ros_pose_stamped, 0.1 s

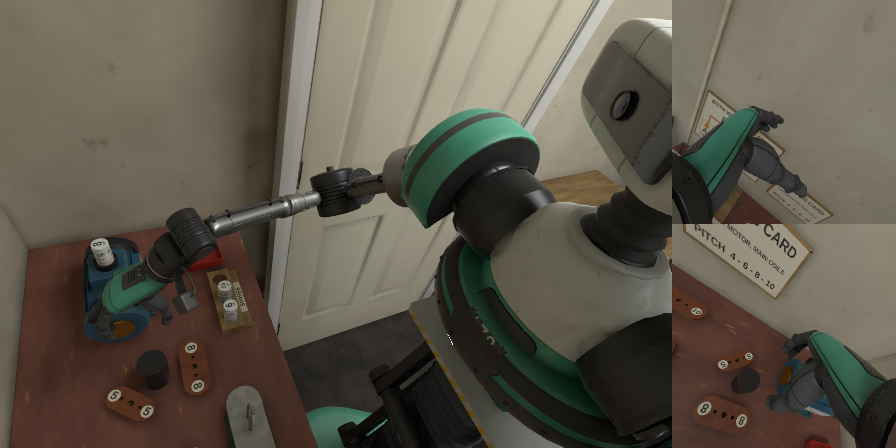R 504 -285 1035, 0 0 -100, 100 -5 0, 70, tips 15 4 124, 23 89 125, 6 89 125, -10 40 66, -21 39 59. L 504 164 1429, 70 -65 -30, -69 -71 -8, 96, tips 15 12 123, 21 -106 124, 4 -106 125, -13 -107 122, -28 -104 102. Base. Camera 419 119 1671, -39 -61 -69, -91 38 18
right_pose: {position: {x: 0.5039, y: -0.2846, z: 1.0351}, orientation: {x: -0.725, y: -0.689, z: -0.001, w: 0.000}}
right_gripper: {position: 0.0702}
right_thumb: {thumb_x: 0.0146, thumb_y: 0.0041, thumb_z: 0.1239}
right_index: {index_x: 0.0234, index_y: 0.0892, index_z: 0.1251}
right_middle: {middle_x: 0.0061, middle_y: 0.0893, middle_z: 0.1250}
right_ring: {ring_x: -0.0098, ring_y: 0.0399, ring_z: 0.0662}
right_little: {little_x: -0.0211, little_y: 0.0391, little_z: 0.0594}
left_pose: {position: {x: 0.5044, y: 0.1636, z: 1.4294}, orientation: {x: 0.738, y: -0.324, z: 0.559, w: 0.193}}
left_gripper: {position: 0.0960}
left_thumb: {thumb_x: 0.0150, thumb_y: 0.0120, thumb_z: 0.1231}
left_index: {index_x: 0.0211, index_y: -0.1056, index_z: 0.1242}
left_middle: {middle_x: 0.0040, middle_y: -0.1062, middle_z: 0.1253}
left_ring: {ring_x: -0.0126, ring_y: -0.1069, ring_z: 0.1215}
left_little: {little_x: -0.0281, little_y: -0.1044, little_z: 0.1022}
base: {forward: 0.0000, left: 0.0000, turn_left: 0.000}

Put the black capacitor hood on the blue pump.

right_pose: {position: {x: 0.5012, y: -0.2733, z: 0.9934}, orientation: {x: -0.690, y: -0.723, z: -0.003, w: 0.002}}
right_gripper: {position: 0.0705}
right_thumb: {thumb_x: 0.0149, thumb_y: 0.0038, thumb_z: 0.1236}
right_index: {index_x: 0.0234, index_y: 0.0895, index_z: 0.1250}
right_middle: {middle_x: 0.0059, middle_y: 0.0896, middle_z: 0.1249}
right_ring: {ring_x: -0.0098, ring_y: 0.0398, ring_z: 0.0661}
right_little: {little_x: -0.0208, little_y: 0.0389, little_z: 0.0595}
left_pose: {position: {x: 0.5044, y: 0.1631, z: 1.4294}, orientation: {x: 0.738, y: -0.324, z: 0.559, w: 0.193}}
base: {forward: 0.0001, left: -0.0001, turn_left: 0.000}
